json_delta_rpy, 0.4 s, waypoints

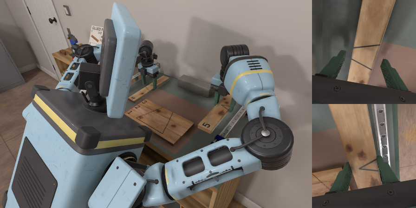R 541 -261 140, 1 0 -100, 4 -100 0, 50. L 571 193 52, -1 0 -100, 2 -100 0, 73. Base. Camera -39 -480 612, 55 57 -61, 68 -73 -6

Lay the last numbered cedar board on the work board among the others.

{"right": {"position": {"x": 0.3, "y": 0.4, "z": 0.8}, "grip": 0.37}, "left": {"position": {"x": 0.3, "y": 0.0, "z": -22.0}, "rotation": {"roll": -0.1, "pitch": -0.1, "yaw": 0.7}}, "base": {"forward": 0.3, "left": -0.5, "turn_left": 0.0}}
